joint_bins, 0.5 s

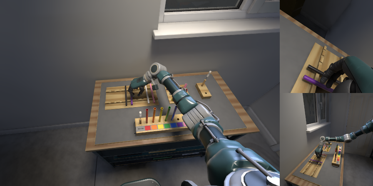R joints 43 20 -33 59 76 -75 -69, 606 -76 80, -2 10 -99, 18 98 9, 19, tips 15 30 124, 24 64 125, 6 63 125, -10 41 66, -21 39 60. Torso joints 822. Base. Head -10 52. Camera 128 -17 716, 60 -11 -79, -17 -98 0

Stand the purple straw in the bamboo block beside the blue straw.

137 114 113 117 107 143 108 49 128 128 128 128 128 128 128 128 128 128 128 128 128 128 128 128 128 128 128 128 128
